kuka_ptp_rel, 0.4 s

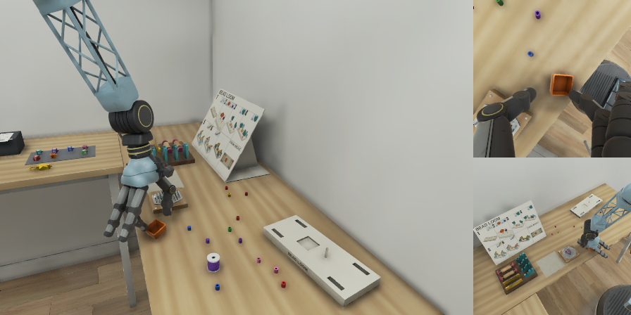R joints -10 24 0 132 153 -26 15, 537 27 43, 5 -19 -98, -95 -33 1, 61, tips 0 -42 176, 30 122 159, 0 42 180, -30 122 159. Torso joints 458. Base. Camera 283 -665 529, 56 73 -40, 80 -61 2

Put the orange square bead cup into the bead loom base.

PTP_REL {A1 5.01, A2 -0.81, A3 3.54, A4 1.34, A5 -4.25, A6 -0.03, A7 4.73}
GRIP(58.7)
SET_middle({middle_x 0.0, middle_y -1.3, middle_z -1.6})
